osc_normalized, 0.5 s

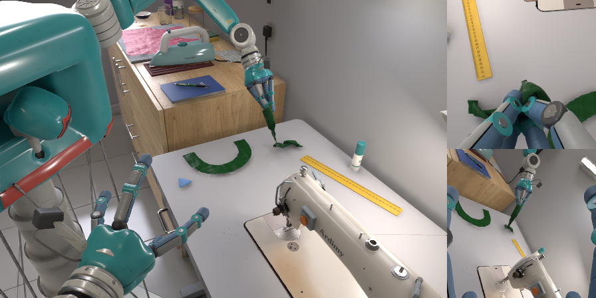R 440 -77 1065, -19 98 -7, 98 19 2, 126, tips 0 -73 123, 72 0 123, 0 72 123, -72 0 123. L 421 495 929, 54 -32 -77, -5 -93 36, 0, tips 0 5 125, 7 0 128, 0 -6 128, -6 0 128. Camera 668 -322 1394, -35 73 -59, 90 43 0

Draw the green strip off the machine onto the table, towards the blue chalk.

[0.000, 0.000, 0.000, 0.000, 0.000, 0.000, -1.00, 0.000, 0.000, 0.000, 0.000, 0.000, 0.000, 0.000, 0.000, 0.000, 0.000, 0.000, 0.000, -0.354, -0.410, -0.499, 0.038, 0.159, -0.281, 1.00, 0.000, 0.000, 0.000, 0.000, 0.000, 0.000, 0.000, 0.000, 0.000, 0.000, 0.000, 0.000]
